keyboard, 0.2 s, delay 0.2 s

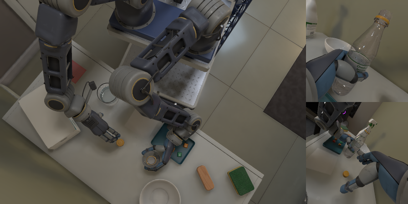R -150 890 98, 25 97 2, 61 -14 -78, 81, tips 12 -10 103, 18 89 104, 4 90 105, -11 90 102. L -18 944 -22, -96 18 -21, -21 2 98, 37, tips 15 -16 104, 18 -67 105, 3 -64 106, -10 -69 102. Camera 1025, 1 98 20, 100 -1 0

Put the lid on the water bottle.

R> d9 f16 s19 k1 q5 j5 L> x15
